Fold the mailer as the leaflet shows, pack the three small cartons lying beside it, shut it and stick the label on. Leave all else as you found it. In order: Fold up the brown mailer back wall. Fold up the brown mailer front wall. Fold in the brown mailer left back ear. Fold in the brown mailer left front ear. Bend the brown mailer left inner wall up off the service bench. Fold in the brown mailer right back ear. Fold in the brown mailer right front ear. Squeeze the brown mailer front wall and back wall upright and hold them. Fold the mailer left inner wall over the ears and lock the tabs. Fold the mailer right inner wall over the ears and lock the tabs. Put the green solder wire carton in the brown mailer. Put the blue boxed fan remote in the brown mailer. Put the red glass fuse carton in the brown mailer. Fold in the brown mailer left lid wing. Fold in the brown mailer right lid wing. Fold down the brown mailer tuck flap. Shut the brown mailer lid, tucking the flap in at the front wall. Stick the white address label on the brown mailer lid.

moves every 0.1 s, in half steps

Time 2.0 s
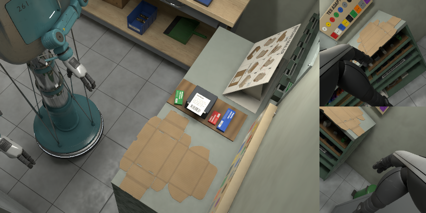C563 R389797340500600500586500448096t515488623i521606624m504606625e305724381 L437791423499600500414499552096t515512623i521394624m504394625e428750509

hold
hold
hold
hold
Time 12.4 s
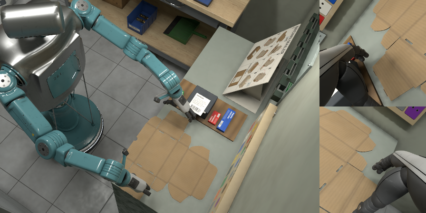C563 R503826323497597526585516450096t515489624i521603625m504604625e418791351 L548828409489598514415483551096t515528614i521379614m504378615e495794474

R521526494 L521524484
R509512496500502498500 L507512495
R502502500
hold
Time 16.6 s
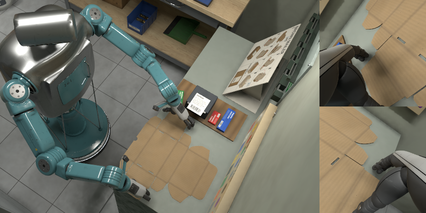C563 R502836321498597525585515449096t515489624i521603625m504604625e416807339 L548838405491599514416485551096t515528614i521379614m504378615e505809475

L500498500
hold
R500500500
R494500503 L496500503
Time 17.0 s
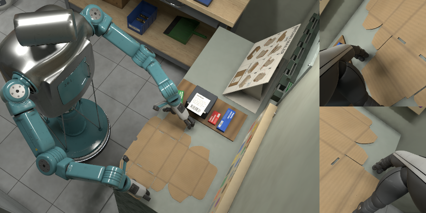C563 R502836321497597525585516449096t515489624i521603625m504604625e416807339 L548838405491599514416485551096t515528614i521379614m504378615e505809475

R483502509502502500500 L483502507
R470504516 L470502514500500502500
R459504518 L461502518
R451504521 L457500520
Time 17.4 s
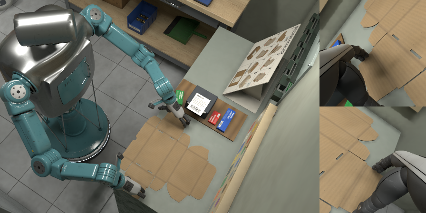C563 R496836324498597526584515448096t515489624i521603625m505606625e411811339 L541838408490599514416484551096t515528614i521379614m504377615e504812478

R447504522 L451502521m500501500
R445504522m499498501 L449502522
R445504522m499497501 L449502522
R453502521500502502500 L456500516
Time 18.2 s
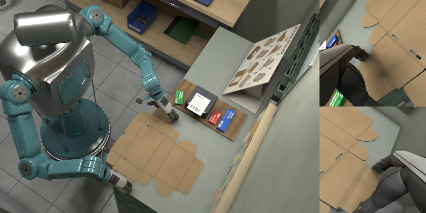C563 R483836329499597525584514448096t515489624i521603625m504605625e397816337 L529838413490599514416484551096t515527614i521379614m504378615e501818483

R498502500 L502500500
R504490501500498502500 L506490497
R513474502498496500500 L511478492
R519472513490490500500m499500500 L516472485494500503500
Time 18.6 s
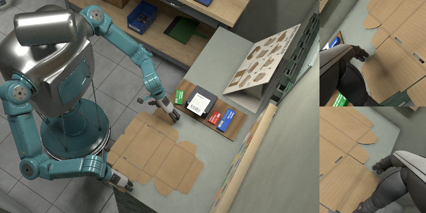C563 R484833329498597524585514449096t515489624i521603625m504602625e399815337 L530835412490599514416484551096t515528614i521379614m504379616e502817482

R519482527482482499500m500502500 L521476480491496506500
R520494541477478498500 L525480473485494507500
R521498545475476497500 L529484468481492508500
R519500547473474497500 L530488466478492510500
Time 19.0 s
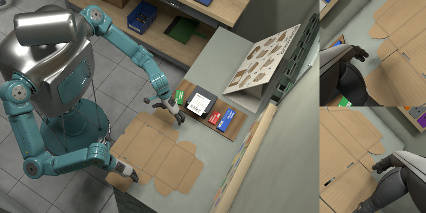C563 R488831337497600506592505462096t515489624i521603625m504604625e402815337 L535831406484599502414485549096t515528614i521379614m504379616e502814478

R519500547473474497500 L532488464478490510500
R519502549473474497500 L532490464478490510500
R519502547473474499500 L530490464477490508500e507486493
R519502547473474499500 L530490466477490508500e512480500
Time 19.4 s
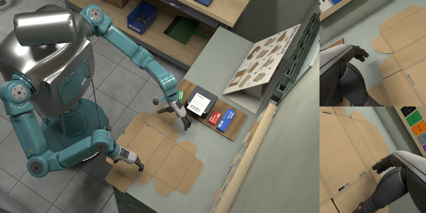C563 R492832346500599486598498480096t515489624i521603625m504604625e405815339 L542829397477596485412486546096t515528614i521379614m504379616e503812475

R519500547473474497500 L533488467477490508500e511482496
R519502547473474497500 L532490466478492510500e509484492
R517502548473476497500 L530490464478492510500e509482492
R517502548473476497500 L530490464478490510500e506482489
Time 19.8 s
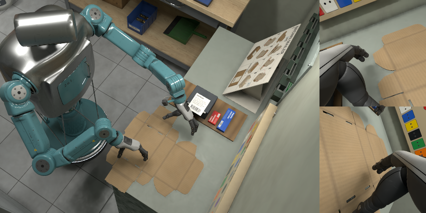C563 R496832356506594467600493499096t515489624i521603625m504604625e409816341 L548826389471590468410486542096t515528614i521379614m504379616e505808474

R517502548473474497500 L530490464478490510500
R517504546473474499500 L530490464478490510500
R517504546473474499500 L530490464477490508500
R517504546473474497500 L530492466477490508500
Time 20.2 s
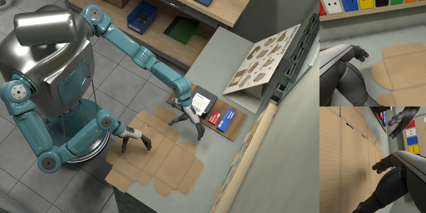C563 R500832365515586451598493519096t515489624i521603625m504604625e413816344 L555824381468582452408486538096t515528614i521379614m504379616e505805469

R517504546473474497500 L530490464477490508500
R516510540477478498500 L528494466479492508500
R512520530484484499500 L522500467483494507500
R505528517489490498500 L513510473487494506500
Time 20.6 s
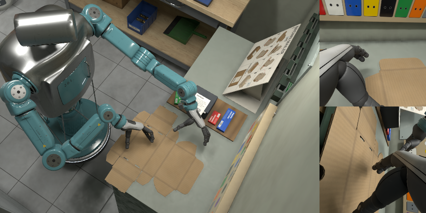C563 R503835372524577441594496534096t515489624i521603625m504604625e416816346 L560823374466572440407486535096t515528614i521379614m504379616e504801464

R501530506493496495500 L502520479493496503500
R498524502492498489500 L497528484496498501500
R496514503488500480500 L494532487
R494508503483500473500e472518501 L492534487
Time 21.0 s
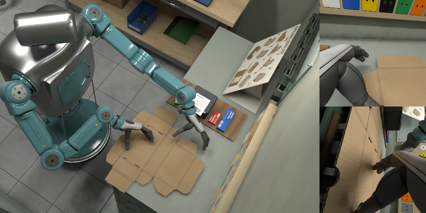C563 R503838373533570436593489535096t513489623i521603625m504604625e413820347 L559829371466570437407486534096t515528614i521379614m504379616e503801461

R494506501482500471500t502501500e470518502 L492534487
R496504501488500478500t502499500 L494524491
Rt502503501i500498500m500498500
Rt502509502i500496501m500497500
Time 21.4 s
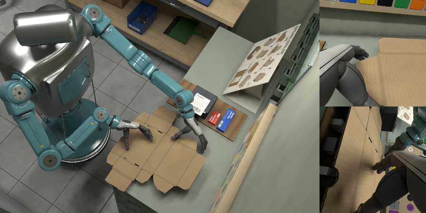C563 R503838373541560431591480536096t513488623i521601626m504603625e409823348 L558832369466570437407486534096t515528614i521379614m504379616e501802460

R500504498500500500500t502509503 L500500500
hold
Rt503503501i501504499m500501500 L497502493
Rt503501501 L485502476
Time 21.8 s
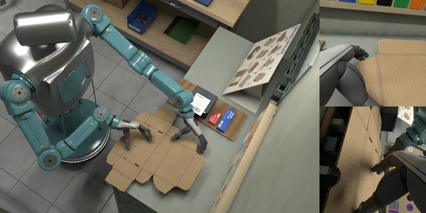C563 R503838373541560431591480536092t512492624i521597627m504602625e409823348 L557833368466570437407486534096t515528614i521379614m504379616e501802460

Rt503500500i501505498 L474500460
Ri500504499m500501500 L471498453e491482473
R502504498503500504500t503499500 L476498460e494480479
R504504497507500515500i500504499m500501500 L488490480e501488494
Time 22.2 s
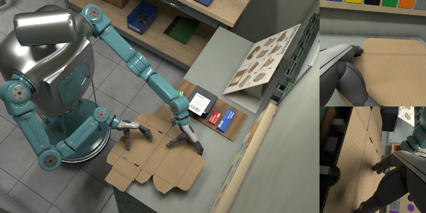C563 R503838373539561431591482536095t512492624i520601626m504603625e409823348 L552832360466570437407486534096t515528614i521378614m504379616e499798455

R506504497511502524500 L490474502500504500500e511500514
R506504497511502528500 L484442521500514500500e523506536
R506506497509500529500t502499500 L474418535500522500500e528504544
R506508497510500531500 L468406538500528500500i501501500e528494540
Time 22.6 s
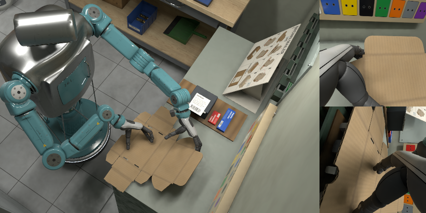C563 R503838373527572436593496535096t515491624i518603625m504603625e415819348 L548819365460570441411486543096t515528614i520378614m504379616e503799461

R504510497507502527500t501498500i502502500m500501500 L465410541500530500500e525488534
R502510500499500514500 L460422548500534500500
R500510502491498504500 L462438548498532500500i502500501
Ri506502500 L477466529498520502500
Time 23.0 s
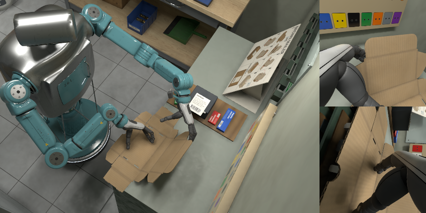C563 R504838373523572434594502535096t515490623i516602625m504604625e418817348 L540805374449570451422486561096t515528614i520378614m504379616e508797468

R498510500497500505500i507503500 Li503501501
Ri508503499 L500500498500502500500
Ri507503499
hold
R500500500500500500500i508504499 L500500500500500500500
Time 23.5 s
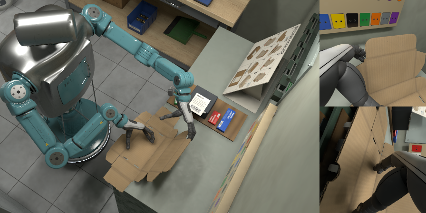C563 R504838372523571434594502535096t516490623i518602625m504604625e418817349 L540804375448570451423485562096t515528614i521378614m504379616e508797468

hold
Ri508505498 Li502502501
hold
Ri506505498
R498510502499498504500 L495496505500506500500
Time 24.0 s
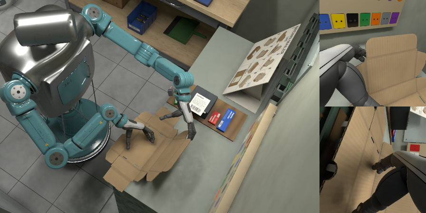C563 R504837372524571434594500534096t516490623i522602625m504604625e418817348 L540804375448570451423485562096t515528614i522379614m504379616e508797468

R496514503495498507500i505506498 L485486517500512500500
R495518505491498508500 L476476527500518498500i501501501
R495522505492496510500i505506498 L475474529500520498500i501501501
R494524503489496508500 L466478537498526500500
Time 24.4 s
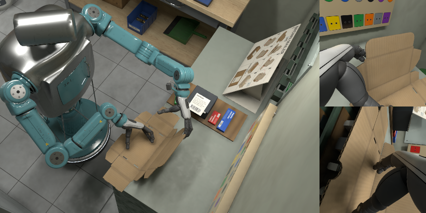C563 R503838373524568431593502535096t516490623i519605624m504604625e418818349 L535800380443570457430486570096t515528614i522379614m504379616e509797471

R496524503487498505500 L451484552498532500500
R499522504484498503500 L440504562500534500500
R499522504482498503500 L440530562502532500500
R498520502482498503500i510502499 L447558555502528502500i500501501
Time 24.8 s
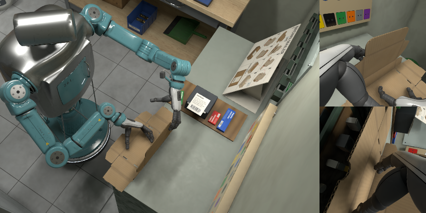C563 R503838373528560425593502536096t516490623i517606624m504604625e417819350 L523800392436571470446487583096t515528614i523379614m504379616e509803479

R498520502482498503500 L458578547500522502500i499501501
R498520502482498503500i511501500 L474592533500518502500
R498520502482498503500 L491602518500516502500i498502500
R498520502487498505500i512500501 L504598509502516502500m500501500
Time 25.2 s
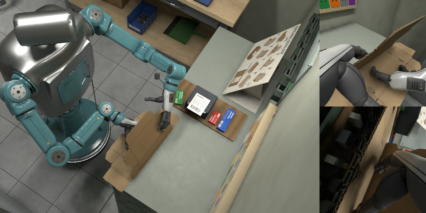C563 R503839373531549419593502537096t516490623i518606624m504604625e417820350 L516818400432570479459487590096t515528614i522379615m504377615e505814486

L511582504502516502500
L511554502502512500500i500499499
R500518500498498511500i513500500 L506528501502506500500
Ri513500500 L515506493
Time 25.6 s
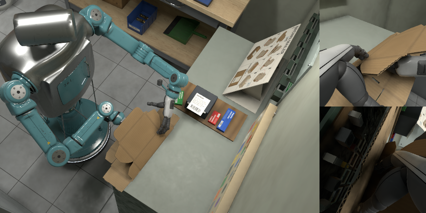C563 R503839373532546417593502537096t516490623i518605624m504604625e417820351 L518829401431570484466488593096t515528614i521380614m507375614e503816485

Ri514500500 L535492479i500499500m497504502
R498518500i514500500 L554490472m496504502
Ri515500500 L562498474m497504502
L565508486
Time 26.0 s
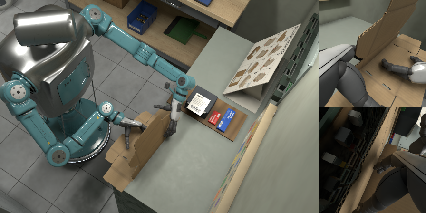C563 R503838373532546417593501537096t516490623i520604625m504604625e417820351 L527829396430570485467486593096t515528614i521378614m503379616e506808477

Ri515499500 L562512505m501500500
L559506522502494498500m501498499
L557492532503486493500
L544484528503484493500m501499499
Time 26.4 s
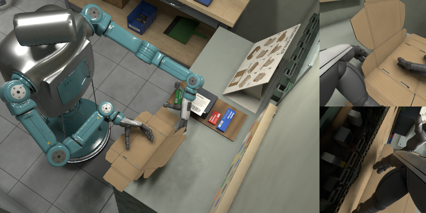C563 R503838373533546417593501537096t516490623i521605625m504604625e417820351 L539829400432571483462486592096t515528614i521378614m503379616e509800475

L523490514
hold
hold
Ri514498500
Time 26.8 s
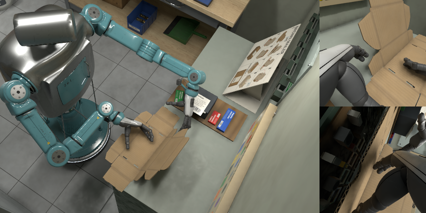C563 R503838373533546417593501537096t516490623i521605624m504604625e417820350 L542828402434572481459486590096t515528614i521378614m504379615e510800477

hold
hold
L502504500
Ri514497501 L504504499
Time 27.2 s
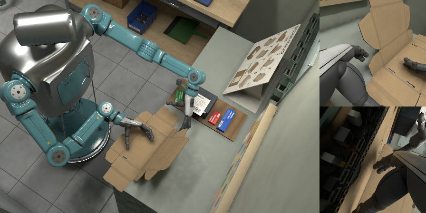C563 R503838373533546417593501537096t516490623i521605624m504604625e417820350 L542828402434572481459486590096t515528614i521378614m504379615e510800477

hold
hold
hold
hold
R498498498505496517500t500506501i507496501m500497500 L500502500507494493500
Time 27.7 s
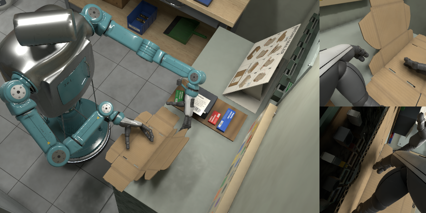C563 R503838373533546417593501537096t516490623i521604625m504604625e417820351 L542828402434572481459486590096t515528614i521378614m504379615e510800477

R499478494510494522500t500512501i502492501m500492500 L498502502513486483500
R500476490517490525500t499515501i499487501m500488500 L495502507517484481500
R501484484523488524500t499512500i496487500m500488500 L493500507515484481500
R503490481528488521500t500511500i497490500m500488500 L493500505515484481500
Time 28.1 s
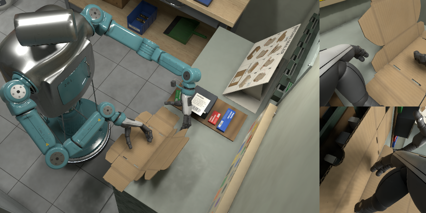C563 R503835371530559425590509543074t515504625i522592626m504593625e418815347 L542828403445582483448483583096t515528614i521378614m504379615e510805483

R505494483530488521500t500512500i499490500m500488500 L493502505517484481500
R505494483530488521500t500507500i500489500m500488500e495470474 L493500505517484481500
R505494481528488519500t500505500i500491500m500495500 L495502505517484481500
R505494481528488519500t500503500i500496500m500495500 L495502505517484481500
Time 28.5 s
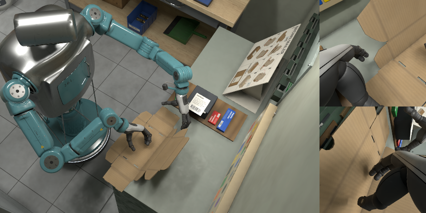C563 R504834368526577442584512553051t515514625i521580626m504580625e417810341 L541829404460591487436482574096t515528614i521378614m504379615e510806486

R505496483530488521500t500499500m500499500 L495502505517484481500
R505496483530488521500t500506499i500495499m500496499 L493502505517484481500
R505496483530488519500t500501500i500499500m500499500 L493502505517486483500e504492501
R505496483528488519500t500505499i500495499m500498499 L493504505515486483500
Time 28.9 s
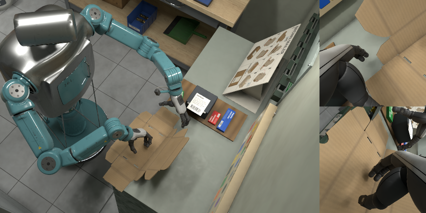C563 R505833365518591462577511563044t515517624i521576625m504577625e417806339 L540830405473596495425483564096t515528614i521378614m504379615e510806487

R505496483528488519500t500499500i500501500m500500501 L493508505512488486500
R505498483530488521500i500501500 L491514506508492490500
R505500483530488519500 L487522508505496495500
R503512485528490517500 L487526508
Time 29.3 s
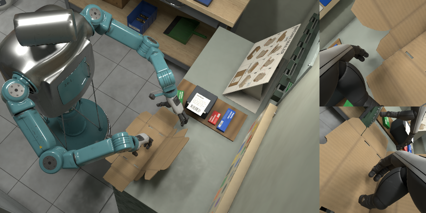C563 R506833362507598483570508571045t515517624i521577625m504577626e421802339 L538832407481598500420485558096t515528614i521378614m504379615e509807487

R502528489523490516500 L488528510
R503534493514494512500m500500499 L486526511
R502532498507496505500 L486526511
R500520500500496502500 L484516511500498500500
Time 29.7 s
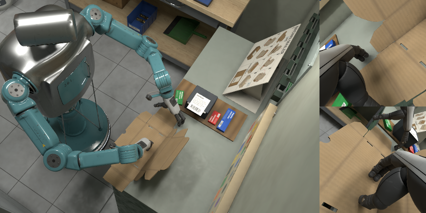C563 R506838362500600496565503576045t515516624i521576625m504577625e424802342 L536838409482598500420485558096t515528614i521378614m504379615e508810490

R498518498498496502500 L480508514
R498518498496494503500 L480504514500494502500m500500501
R498518498496492503500i500503501 L480504512500492502500
R496518499496492503500i501503501 L479504510502490502500
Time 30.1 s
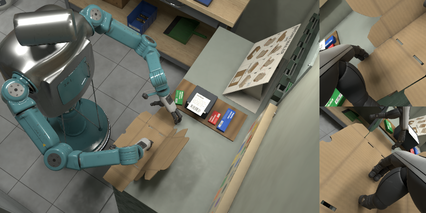C563 R506838362500600496562503578045t515516624i521575625m504577625e424802342 L531838412482598499418486555096t515527614i521378614m505375614e507812493

R496518499496494503500i501504501 L480504512502492502500m499504502
R496518499496496503500 L487504508502494502500m499505502
Ri501504501 Lm499507503
Lm499508503
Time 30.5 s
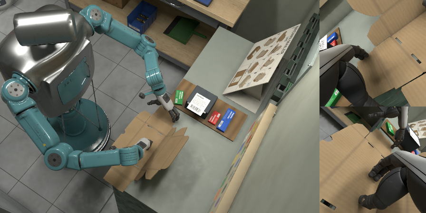C563 R506838362501600497559502580045t515516624i521576625m504577625e425802342 L529838413483598499415486551096t515528614i521378614m505374614e506813494

Ri501504501
Lm498509503
R498516498i500505501 L502500498m498509504
R498512498 L503494495m498510504
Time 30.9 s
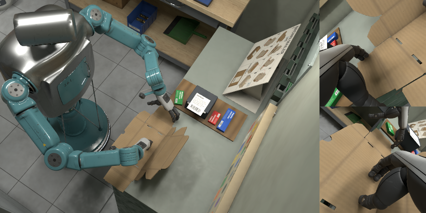C563 R506838362501600497559502580045t515516624i522576625m504577625e425802342 L529838413483598499415486551096t515528613i521378614m504377615e506813494

R498510498 L515494491500504502500
R500506498 L530500486500510502500
R500506500496500503500 L532506486500510502500
L519510492500506500500m501497499
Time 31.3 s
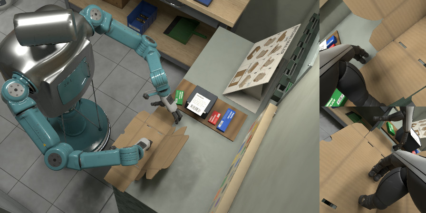C563 R506837361500600496559503581046t515516624i522578626m504577625e425802342 L533838411482598500418485555096t515528613i521378614m503385618e507811492

R500506500 L500510500m501494498
L491510506m501492498
Ri500503500 L487508508500498502500m501493498
L484506511500496502500m501494498
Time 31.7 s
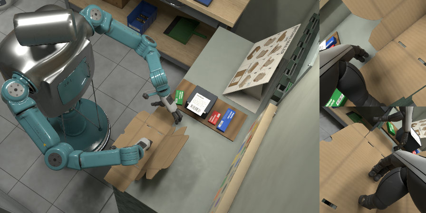C563 R506837362500600496559503581046t515516624i521578626m504577625e425802342 L532838412483598499418486556096t515528613i521378614m503379616e507812493

L482506512501492504500m501497499
L480504512503492504500
Ri499503500 L483504509502494502500
Lm500503502
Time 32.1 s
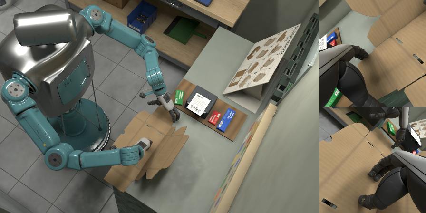C563 R506837361500600496559503581046t515516624i521578625m504577625e425802342 L529839414482598499416485551096t515528613i521378614m505373613e506814495

hold
L500502500500500502500m500506503
Ri500501500
Lm500507503e505492503
L498504498m500507503e518474511
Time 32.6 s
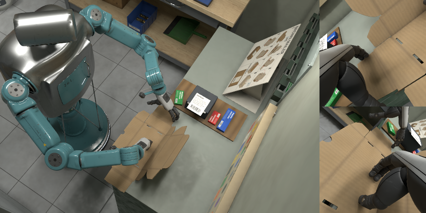C563 R506838362500600496559503581046t515516624i521578625m504577625e425802342 L529838414482598499415486551096t515528613i521378614m505375614e506813495

Ri500501501 Lm500508503e530454519
Ri500501501 Le532444520
Ri500501501 Lm500508503e530438519
Le527438515
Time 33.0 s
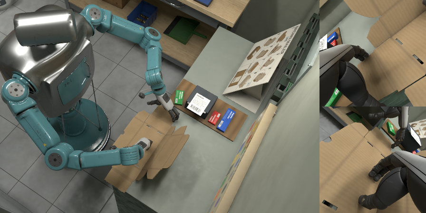C563 R506837362500600496559503581046t515516624i521578626m504577625e425802342 L529838414483599499415486551096t515528613i521378614m504377615e512802499

Lm500507503e525438512
Ri500501500 Le520438509
Ri500501500 Le517436505
Le514436501
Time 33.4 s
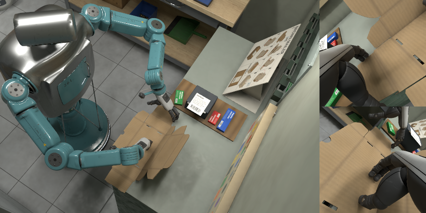C563 R506837362500600496559503581046t515516624i521578626m504577625e425801343 L529838414483598498415486551096t515528613i521378614m504378615e517789501

Le514438497
Le509438496
L498504502e507438493
R500510500 L500488502499504504500e503450504
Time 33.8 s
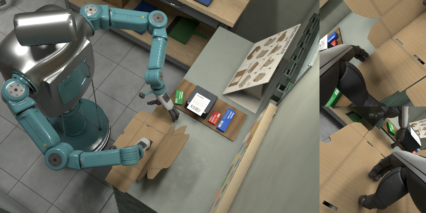C563 R506837362500600496559503581046t515516624i521578626m504577625e425802342 L529838414483598498415486551096t515528613i521378614m504379616e519776500

R500514500498502500500 L504468501495506505500e501468516
R500518500498504500500i500501499 L507462505487512506500m500502501
R498522500496504503500 L506470509481518510500m500496499
R498526500496504503500i500502500 L505480513476522511500m500495498
